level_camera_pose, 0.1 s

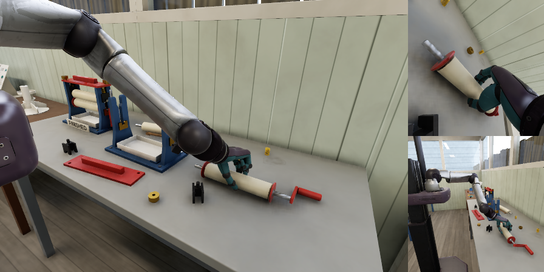R 109 367 527, 38 92 -4, 51 -18 84, 37, tips 15 21 124, 23 72 125, 6 73 125, -10 42 56, -22 41 51. Base. Camera 397, 1 40 92, 100 -2 0
R527592382538592496551482584037t500500500i500500500m500500500r500500500l500500500 B500500500

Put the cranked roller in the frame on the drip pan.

R527591382539592496551482584022t502529491i499484496m500485495
